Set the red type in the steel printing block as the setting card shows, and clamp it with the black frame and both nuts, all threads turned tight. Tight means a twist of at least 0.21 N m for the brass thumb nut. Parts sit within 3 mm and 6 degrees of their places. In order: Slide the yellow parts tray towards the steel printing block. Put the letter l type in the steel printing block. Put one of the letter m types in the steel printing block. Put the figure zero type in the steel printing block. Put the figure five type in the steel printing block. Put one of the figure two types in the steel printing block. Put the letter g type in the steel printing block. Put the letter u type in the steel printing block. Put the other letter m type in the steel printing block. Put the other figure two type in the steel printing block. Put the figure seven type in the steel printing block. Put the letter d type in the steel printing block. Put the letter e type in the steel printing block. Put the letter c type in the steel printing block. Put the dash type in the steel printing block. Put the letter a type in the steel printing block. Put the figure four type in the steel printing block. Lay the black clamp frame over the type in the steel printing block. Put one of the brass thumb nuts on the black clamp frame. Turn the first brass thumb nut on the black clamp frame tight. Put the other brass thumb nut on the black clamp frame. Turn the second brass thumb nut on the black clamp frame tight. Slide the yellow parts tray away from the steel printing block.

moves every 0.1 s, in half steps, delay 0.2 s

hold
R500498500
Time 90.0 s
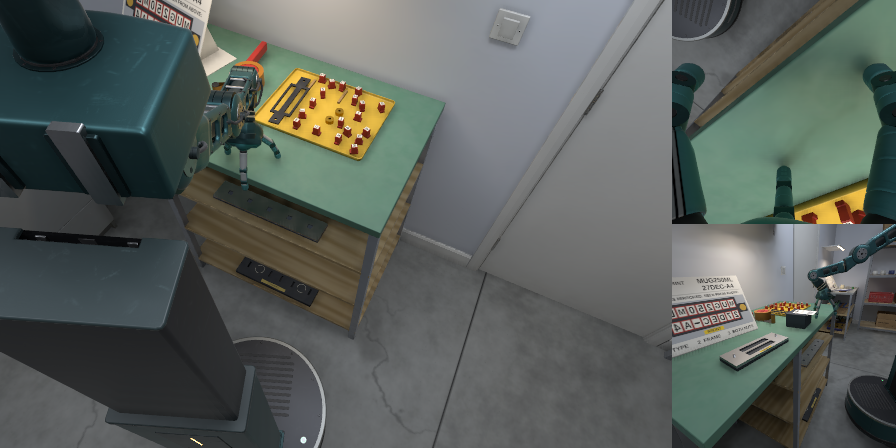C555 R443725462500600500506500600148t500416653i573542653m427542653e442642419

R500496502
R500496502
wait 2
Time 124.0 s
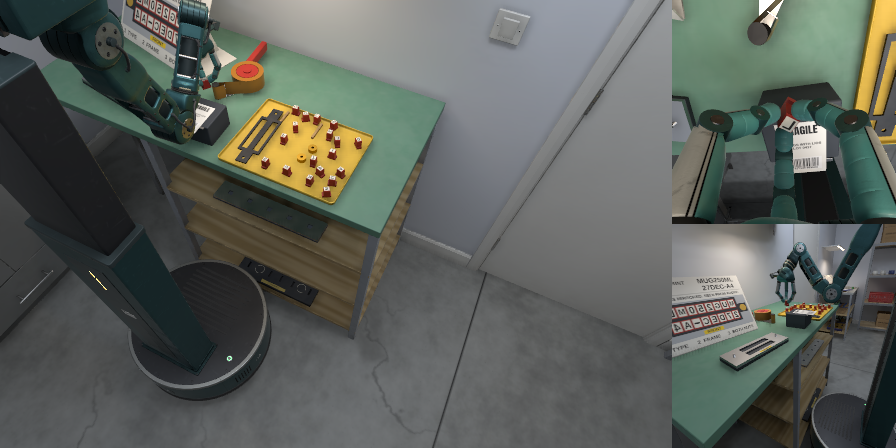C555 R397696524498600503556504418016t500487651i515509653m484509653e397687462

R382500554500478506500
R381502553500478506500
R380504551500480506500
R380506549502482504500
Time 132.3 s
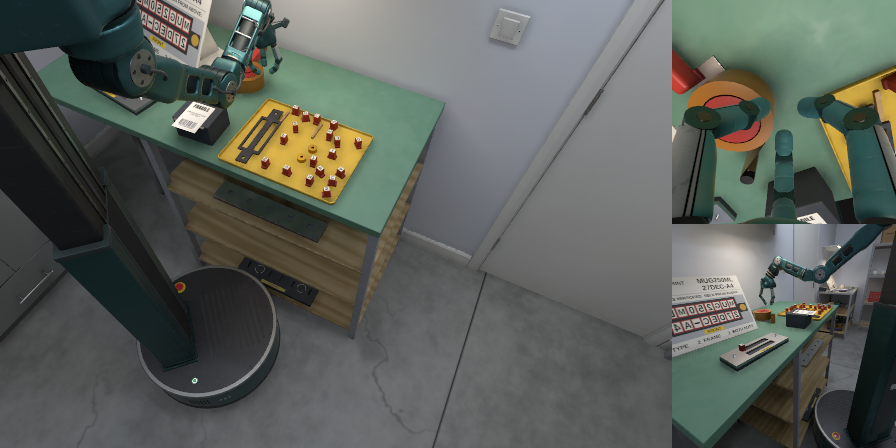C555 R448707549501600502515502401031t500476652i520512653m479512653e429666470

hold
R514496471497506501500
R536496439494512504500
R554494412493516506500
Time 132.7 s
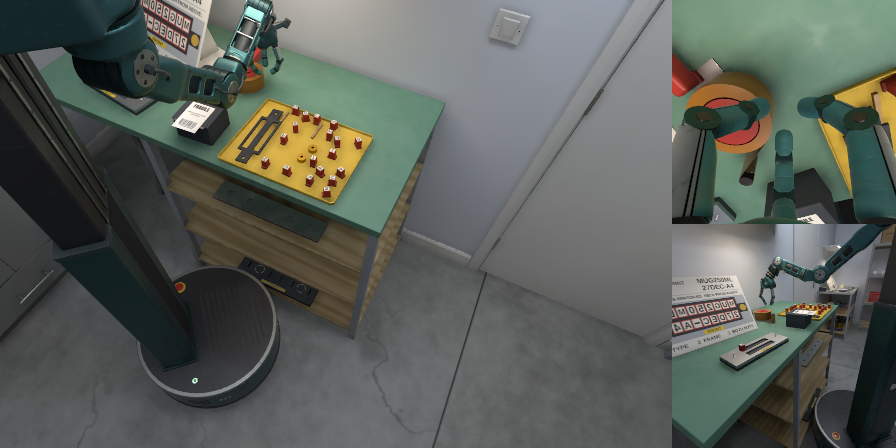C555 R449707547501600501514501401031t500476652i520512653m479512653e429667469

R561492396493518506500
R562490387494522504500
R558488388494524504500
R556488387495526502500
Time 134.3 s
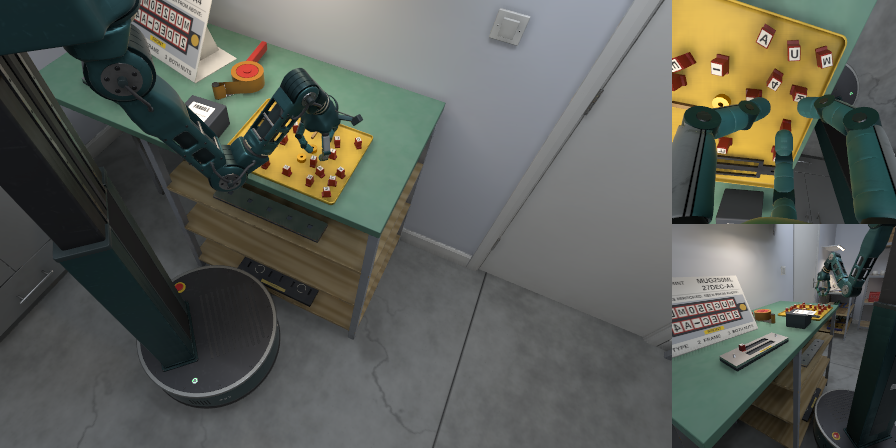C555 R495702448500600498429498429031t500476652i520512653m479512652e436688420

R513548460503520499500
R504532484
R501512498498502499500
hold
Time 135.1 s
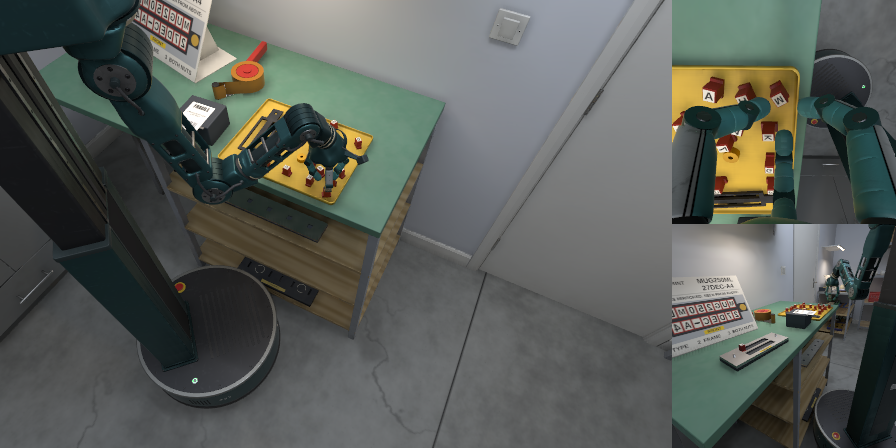C555 R498714437500600500418500442031t500476652i520512653m479512652e430691415

R502534501
R500528500
R498524499
hold
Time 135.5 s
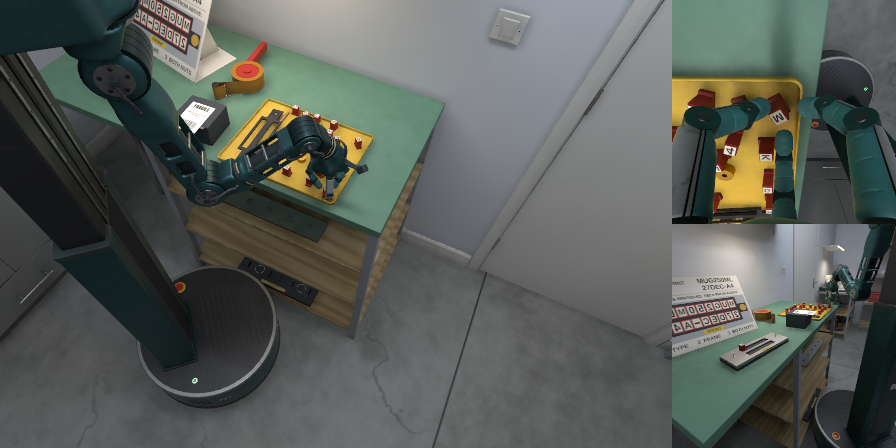C555 R499720436500600500418500442031t500476652i520512653m479512652e426692415

R500504500
hold
hold
Rt500502500i497499500m502499500
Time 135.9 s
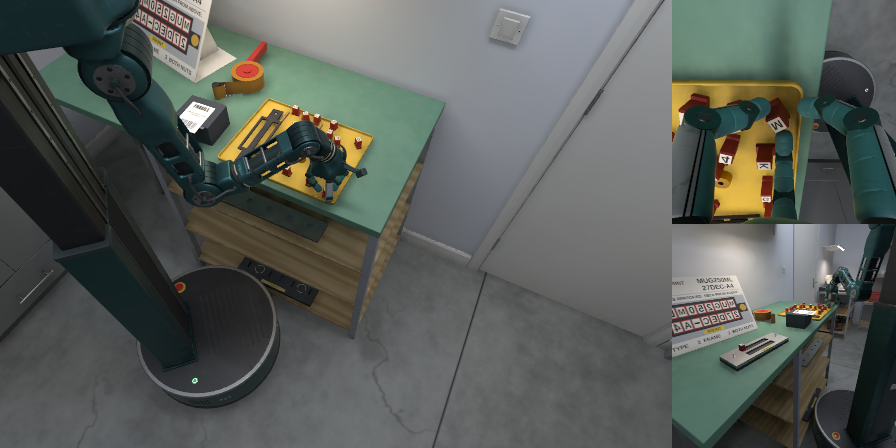C555 R499722436500600500418500442031t500476652i520512653m479512652e425692414

R500498500t500508500i493496500m507496500
Rt500505500i497498500m503498500
Rt500504499i495497498m506497498
Rt500503498i495497497m506497497
Rt500504499i495497498
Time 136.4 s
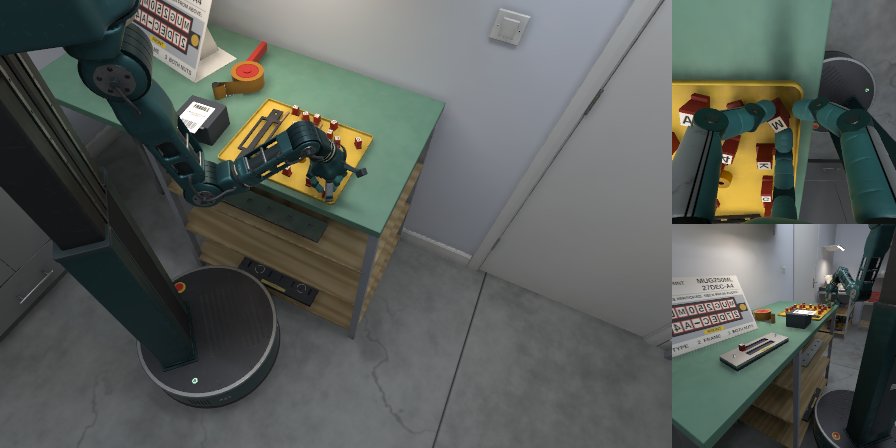C555 R499722436500600500418500442020t500482652i515509652m483510653e425692414

R500498500t500504499
R500486500
R502470501
R504452502494492498500
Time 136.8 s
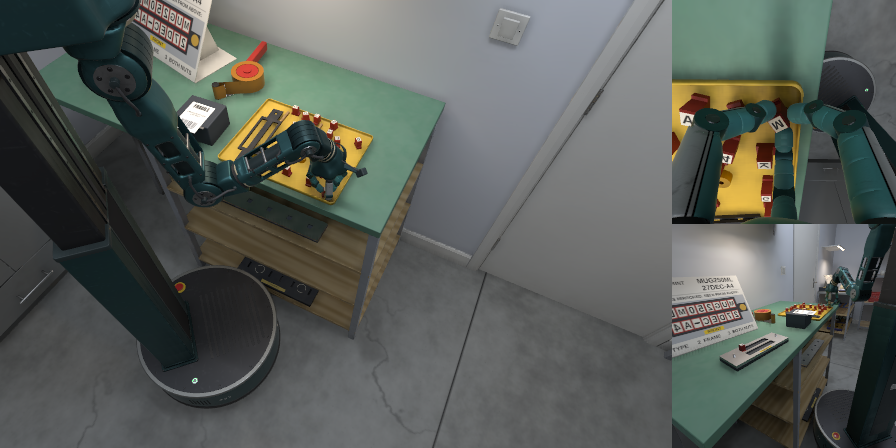C555 R499721436500600500418500442016t500482652i511506650m484509652e426692414

R506442502487480495500
R517454505472458488500
R529476508457436484500
R538490512450426484500
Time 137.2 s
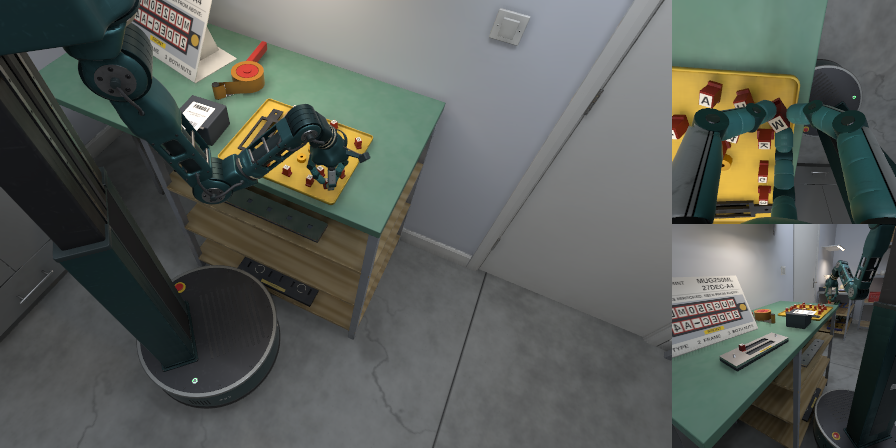C555 R502710437509599485434495425015t500482652i510506650m484509652e432690417

R544494514450426484500
R548500514450426485500
R551504513449424487500
R554508516449424492500
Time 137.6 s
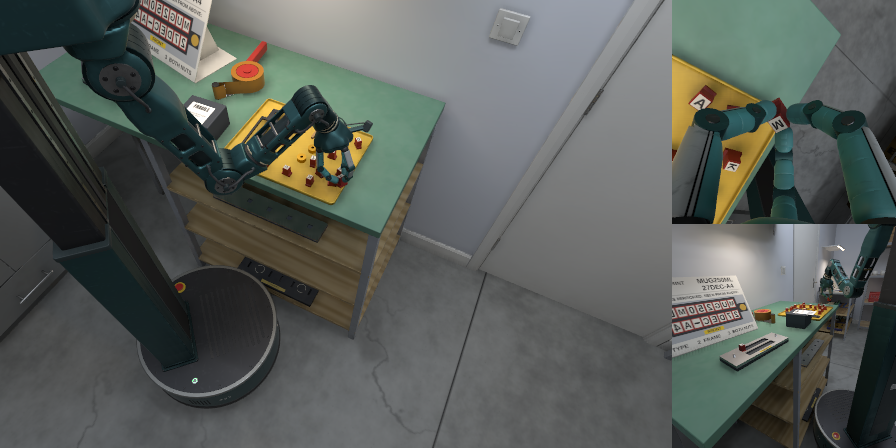C555 R511709439532587463475471408015t500482652i510506650m484509652e436688422

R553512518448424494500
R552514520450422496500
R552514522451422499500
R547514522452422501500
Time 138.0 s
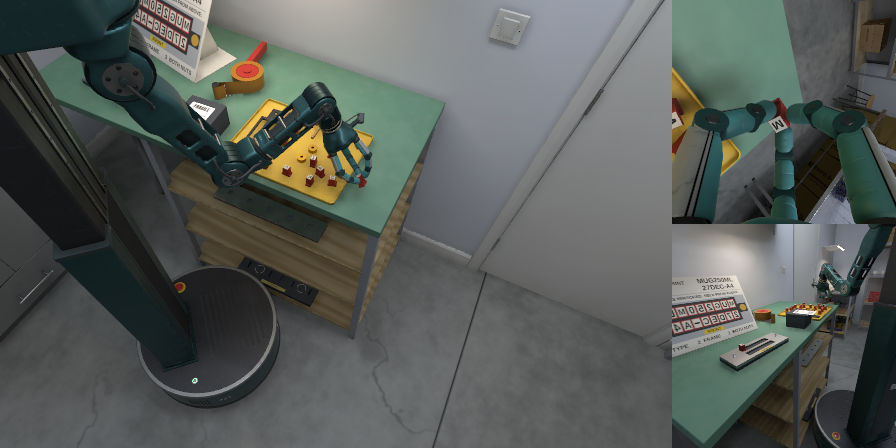C555 R525711443563567461529433431015t500482652i510506650m484509652e439686426

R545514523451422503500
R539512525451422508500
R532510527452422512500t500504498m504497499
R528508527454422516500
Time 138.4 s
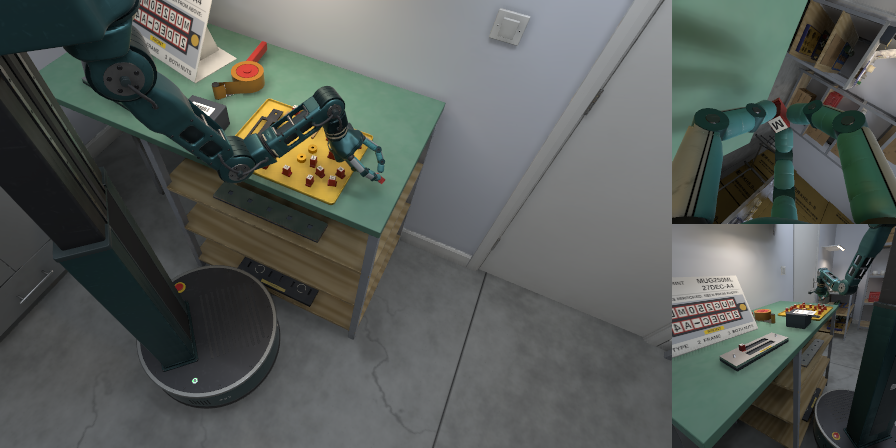C555 R535714449578559480557419487015t500482652i510506650m484509652e443684429

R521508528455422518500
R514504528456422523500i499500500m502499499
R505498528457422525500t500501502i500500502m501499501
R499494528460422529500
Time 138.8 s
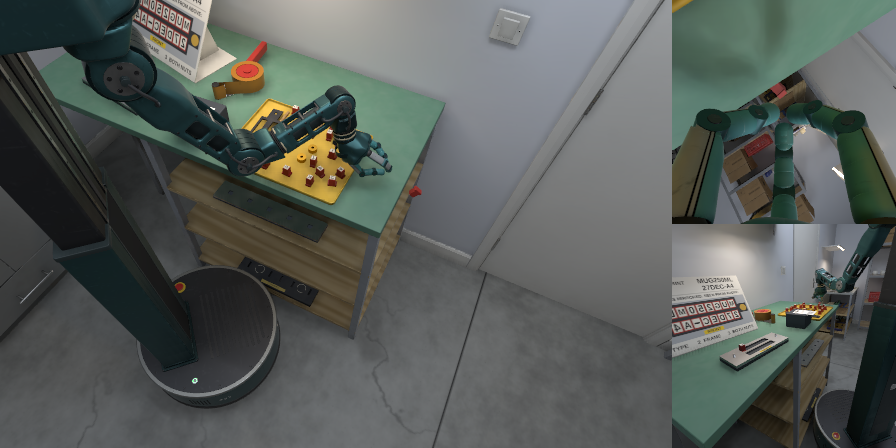C555 R539715454575566502560431542010t500486650i510506650m489507651e449681432

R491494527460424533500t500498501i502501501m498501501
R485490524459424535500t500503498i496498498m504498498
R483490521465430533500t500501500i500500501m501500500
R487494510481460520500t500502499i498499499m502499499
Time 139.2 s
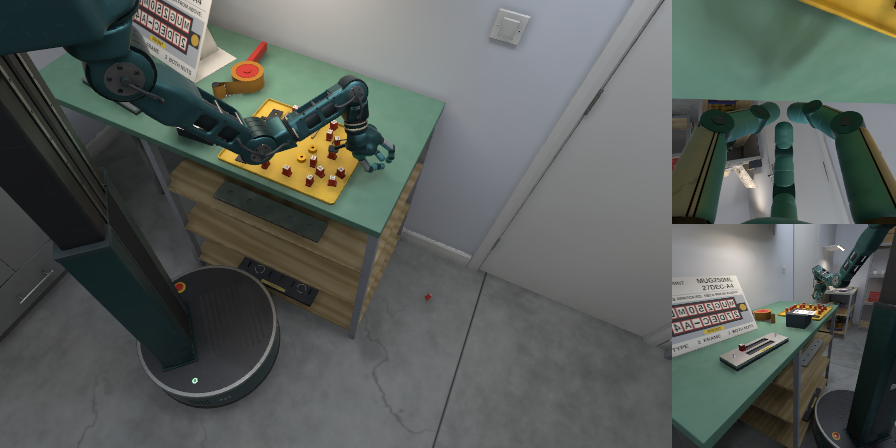C555 R536714461547587517528467590007t500488651i510505651m490506651e456674436

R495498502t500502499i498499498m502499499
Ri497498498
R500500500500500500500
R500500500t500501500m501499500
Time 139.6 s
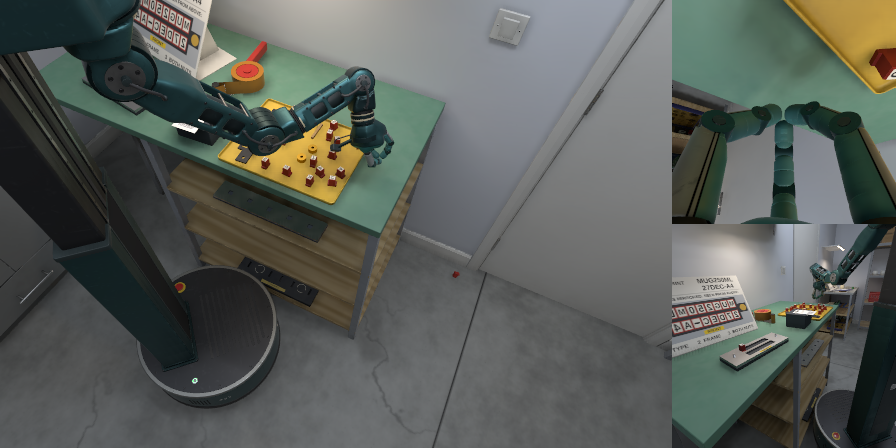C555 R535714462540590517520473594003t500490650i508504650m492505650e459672438

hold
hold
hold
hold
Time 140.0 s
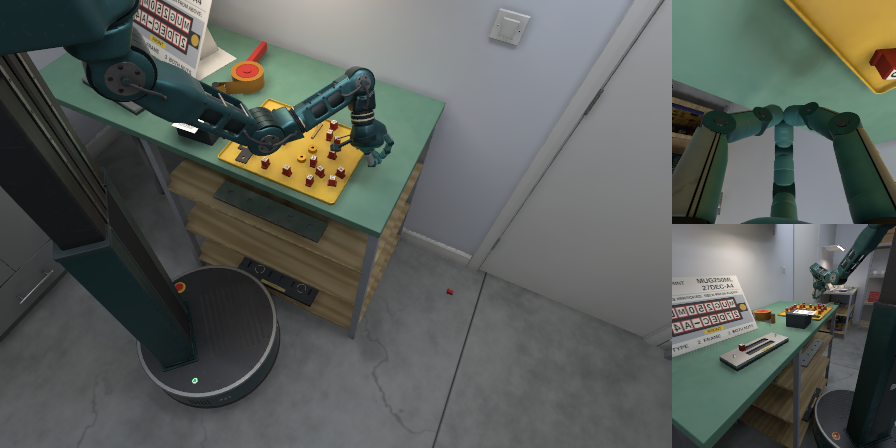C555 R535714462539590517520474594002t500490651i507504650m492505651e459671438

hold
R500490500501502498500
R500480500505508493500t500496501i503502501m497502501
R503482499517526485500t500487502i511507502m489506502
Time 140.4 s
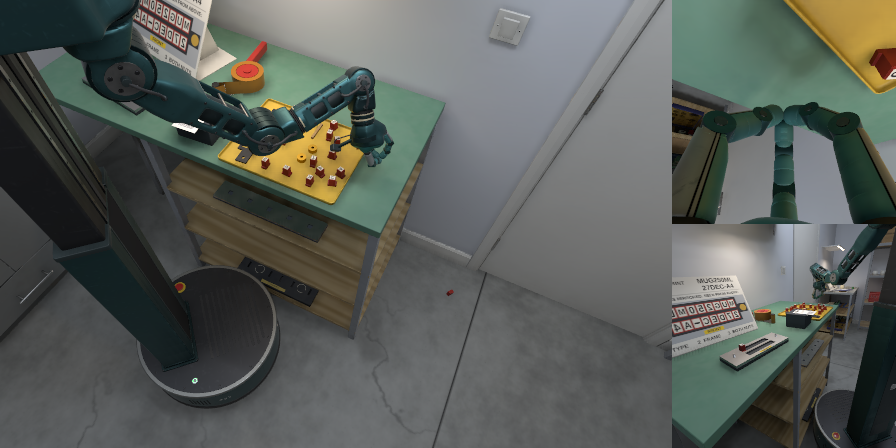C555 R535713462540590517520473594002t500490651i507504650m492505651e459672438

R501490498528544475500t500483502i516509502m484509502
R500490494537560470500t500486501i514508502m487508501
R499488493543568470500t500493500
R496486490548572474500i504502500
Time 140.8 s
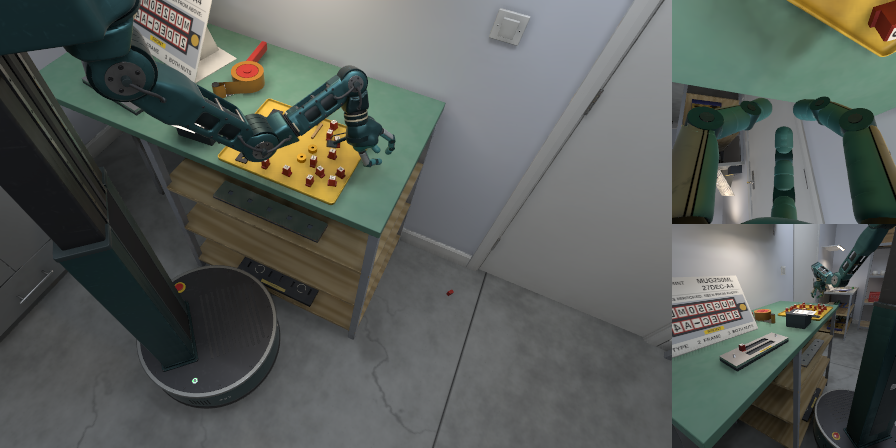C555 R536709461560578518541451577034t500474653i521512652m479512652e453677435

R493484486548574479500
R490482483547576485500
R487480484548578490500
R484478480547578491500
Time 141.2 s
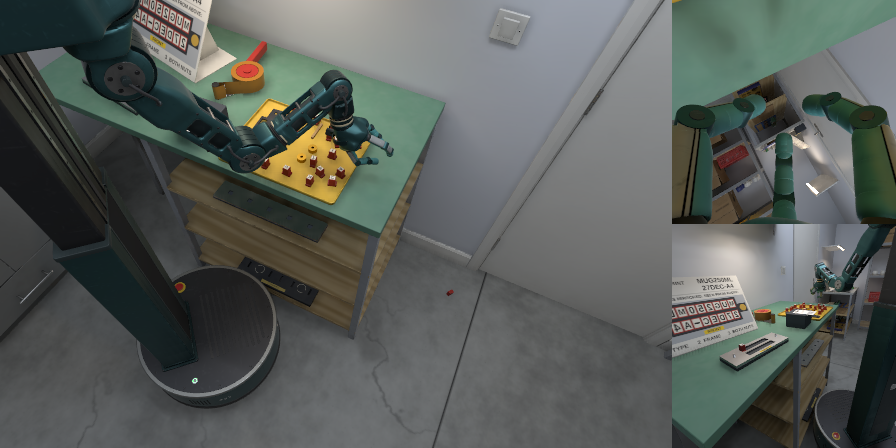C555 R534705457579562500561423517041t500471653i525514652m475514652e447682432

R485478479546578493500
R483476478545578495500
R483474478546578498500
R484474476546578498500
